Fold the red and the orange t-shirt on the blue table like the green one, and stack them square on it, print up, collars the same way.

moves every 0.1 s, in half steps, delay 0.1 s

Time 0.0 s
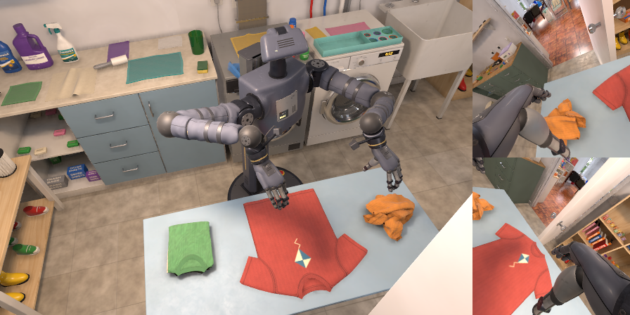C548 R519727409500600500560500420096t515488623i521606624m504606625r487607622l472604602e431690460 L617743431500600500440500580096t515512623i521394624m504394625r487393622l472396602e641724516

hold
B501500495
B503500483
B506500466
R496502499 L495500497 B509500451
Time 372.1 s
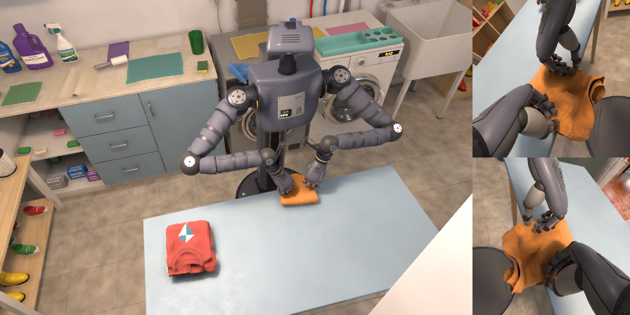C548 R535798469489595528579526445007t515536624i521558625m504558625r488559622l472561610e440743458 L565798475497595530548475584007t515464624i521442626m504442626r488441622l472440610e656756504

R498500517507496504500 L497502519508504498500
R499500519507496504500 L495502520510504498500
R497502519505496505500 L495500520507504496500
R497502513503498505500
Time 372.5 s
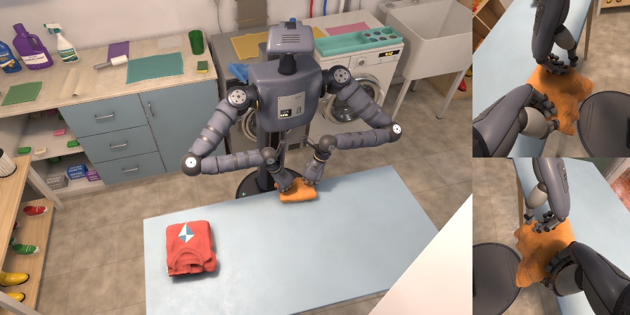C548 R534799473485593532580531449007t515536624i521558625m504558625r488559622l472561610e442744458 L564799479500593536550469581007t515464624i521442626m504442626r488441622l472440610e655756503

L499500504502500500500
R500500500500500500500
hold
hold
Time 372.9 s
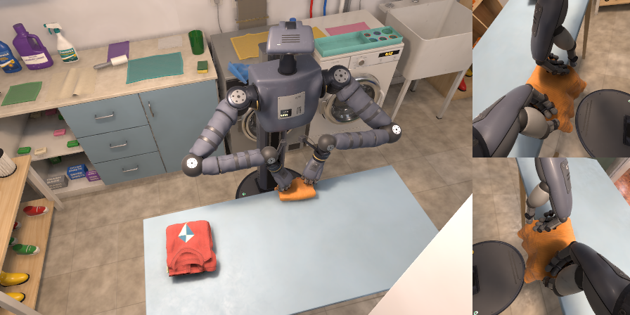C548 R534799474483593533580532450007t515536624i521558625m504558625r488559622l472561610e442744457 L564799480501593537550468580007t515464624i521442626m504442626r488441622l472440610e654756503

hold
hold
hold
hold
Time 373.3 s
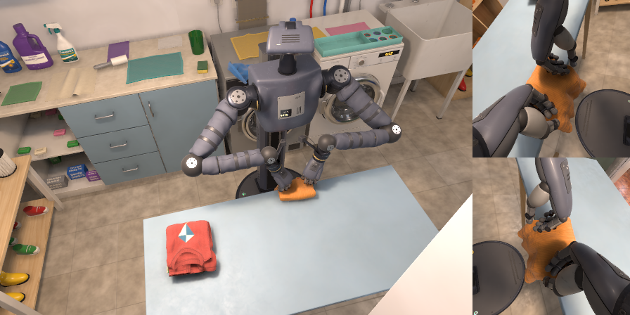C548 R534799474483593533580532449007t515536624i521558625m504558625r488559622l472561610e442744457 L564799480501593537550468580007t515464624i521442626m504442626r488441622l472440610e654756503

hold
hold
hold
hold
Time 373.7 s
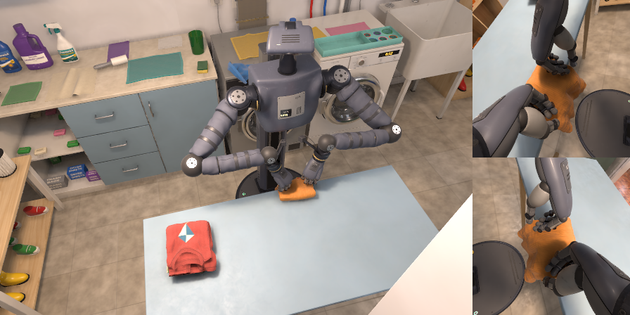C548 R534799474483593533580532449007t515536624i521558625m504558625r488559622l472561610e442744457 L564799480501593537550468580007t515464624i521442626m504442626r488441622l472440610e654756503

hold
hold
hold
hold
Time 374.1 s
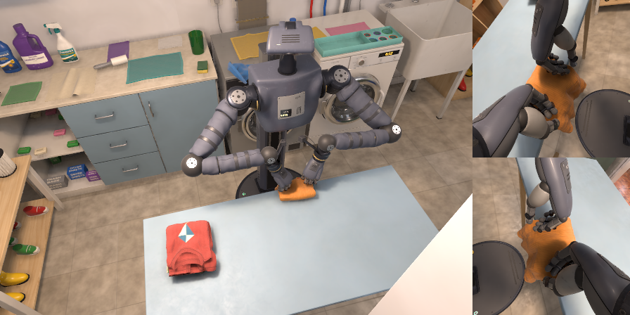C548 R534799474483593533580532449007t515536624i521558625m504558625r488559622l472561610e442744457 L564799480501593537550468580007t515464624i521442626m504442626r488441622l472440610e654756503

hold
hold
hold
hold
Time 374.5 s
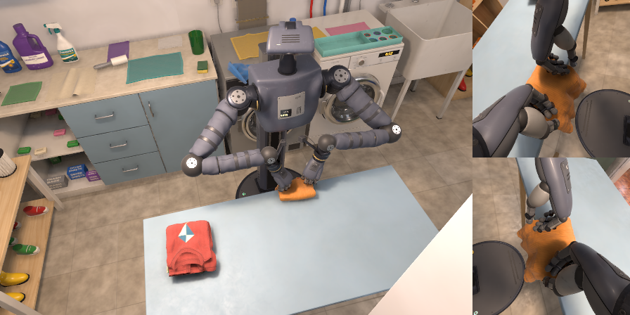C548 R534799474483593533580532449007t515536624i521558625m504558625r488559622l472561610e442744457 L564799480501593537550468580007t515464624i521442626m504442626r488441622l472440610e654756503

hold
hold
hold
hold
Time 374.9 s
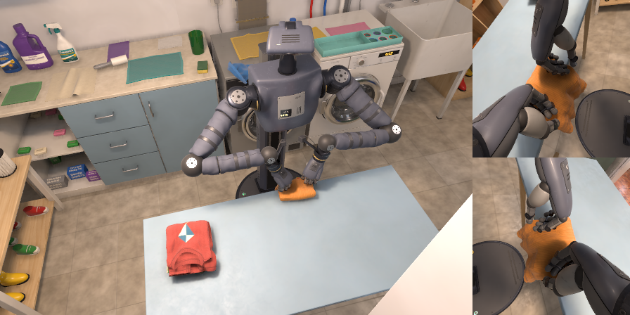C548 R534799474483593533580532449007t515536624i521558625m504558625r488559622l472561610e442744457 L564799480501593537550468580007t515464624i521442626m504442626r488441622l472440610e654756503

hold
hold
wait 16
R500504498 L500504500
R500508498 L500508498
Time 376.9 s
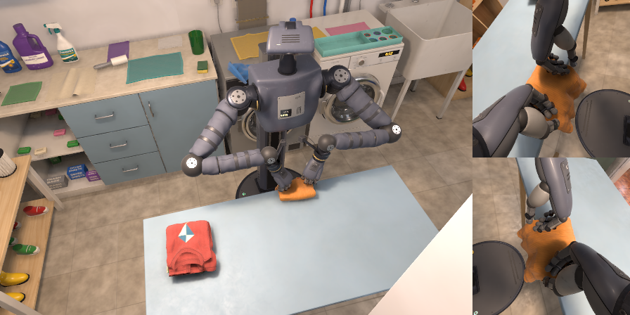C548 R534799474483593533580532449007t515536624i521558625m504558625r488559622l472561610e442744457 L564799480501593537550468580007t515464624i521442626m504442626r488441622l472440610e654756503

R501510498500500498500 L500510498498500500500
R501508498 L500510498
R500508498500502498500 L500508498499498502500
R499508496498502499500 L501506496499498502500
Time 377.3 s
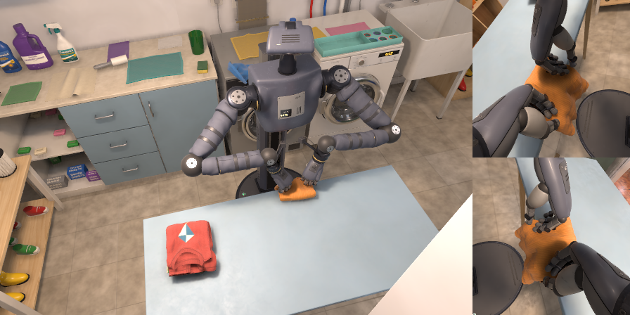C548 R534801473484593533580531449007t515536624i521558625m504558625r488558621l472561610e442745458 L564801480500593536550469581007t515464624i521442626m504442625r488442622l472440610e654757503

R501506496497502497500 L501506496496498501500
R501504496 L501506496496498501500m500499500
R500504494498502499500 L500504494
R502504491497502497500i500500501m499503502 L502504491496498501500m500497501
